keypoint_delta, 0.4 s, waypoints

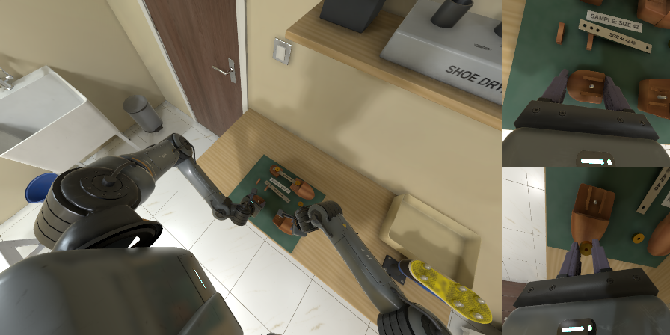R 198 811 74, 0 100 0, 23 0 97, 24. L 33 868 206, 37 80 48, 79 0 -61, 65. Base. Camera 904, 0 91 41, 100 0 0

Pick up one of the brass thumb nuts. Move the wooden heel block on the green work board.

R500500500505500523494500476 L500500500517499486484499512 B500500500
